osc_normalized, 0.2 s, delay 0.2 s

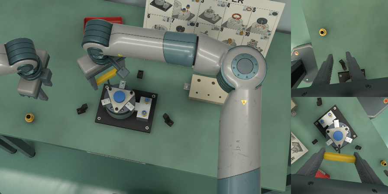R 540 115 211, 0 0 -100, -64 77 0, 79. L 494 304 159, 0 0 -100, 100 -8 0, 36. Base. Camera 119 -40 1328, 32 3 -95, 13 -99 1

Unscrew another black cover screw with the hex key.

[0.000, 0.000, 0.002, 0.000, -0.012, -0.684, -0.08, 0.000, 0.000, 0.000, 0.000, 0.000, 0.000, 0.44, 0.000, 0.000, 0.000]
